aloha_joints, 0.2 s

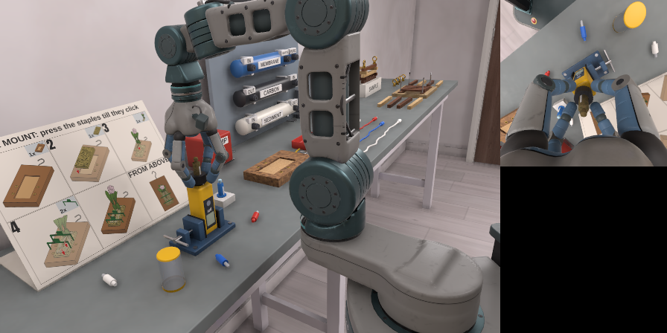R joints 46 -11 -6 110 -1 75 -9, 418 -288 1010, 0 0 -100, 90 -43 0, 43, tips 0 -31 157, 31 0 158, 0 31 157, -32 0 158. Torso joints 532. Base. Camera 319 444 1307, -2 -93 -37, -100 5 -7
[0.807, -0.195, -0.105, 1.927, -0.012, 1.316, -0.155, 0.27, 0.000, -0.031, 0.157, 0.031, 0.000, 0.158, 0.000, 0.031, 0.157, -0.032, 0.000, 0.158, 0.532, 0.000, 0.000, 0.000]

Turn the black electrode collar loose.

[0.731, -0.080, -0.115, 1.938, -0.005, 1.315, 0.261, 0.27, 0.000, -0.031, 0.157, 0.031, 0.000, 0.158, 0.000, 0.031, 0.158, -0.031, 0.000, 0.158, 0.532, 0.000, 0.000, 0.000]
